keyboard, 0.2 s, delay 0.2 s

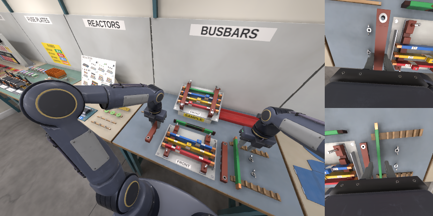R 406 511 253, 0 100 0, 92 0 -39, 34. L -37 506 385, 0 100 0, 92 0 -39, 26. Base. Camera 617, 0 69 72, 100 0 0

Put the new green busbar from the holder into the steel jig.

R> a2 f29 s4 L> x26
